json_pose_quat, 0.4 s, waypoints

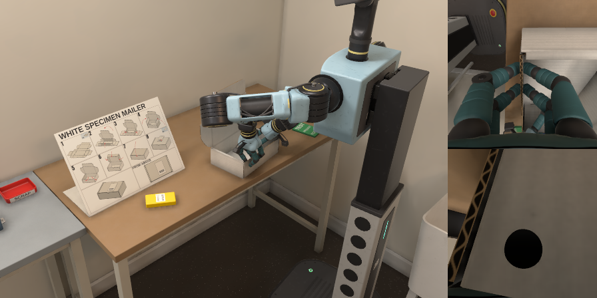R 445 -71 43, 71 -12 -70, 1 99 -17, 20, tips 19 -15 128, 19 21 130, -19 8 126, -19 -19 130. L 349 113 58, 0 -21 -98, 100 -2 0, 0, tips 18 6 130, 19 -6 130, -19 -6 130, -19 6 130. Base. Camera -428 1284 991, 52 -67 -53, -78 -62 1
{"right": {"position": [0.445, -0.071, 0.043], "rotation": [0.381, -0.027, 0.921, -0.079], "gripper": 0.020, "thumb": [0.019, -0.015, 0.128], "index": [0.019, 0.021, 0.130], "middle": [-0.019, 0.008, 0.126], "ring": [-0.019, -0.019, 0.130]}, "left": {"position": [0.349, 0.113, 0.058], "rotation": [0.074, 0.711, 0.696, -0.075], "gripper": 0.000, "thumb": [0.018, 0.006, 0.130], "index": [0.019, -0.006, 0.130], "middle": [-0.019, -0.006, 0.130], "ring": [-0.019, 0.006, 0.130]}, "base": [0.000, 0.000, 0.000]}

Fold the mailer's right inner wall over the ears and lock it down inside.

{"right": {"rotation": [0.380, -0.031, 0.921, -0.082], "gripper": 0.000, "thumb": [0.019, -0.006, 0.124], "index": [0.019, -0.003, 0.120], "middle": [-0.019, -0.004, 0.120], "ring": [-0.019, 0.007, 0.117]}, "left": {"position": [0.349, 0.114, 0.053], "rotation": [0.071, 0.711, 0.696, -0.074], "thumb": [0.018, -0.017, 0.115], "index": [0.019, 0.028, 0.104], "middle": [-0.019, 0.029, 0.102], "ring": [-0.019, -0.028, 0.104]}}
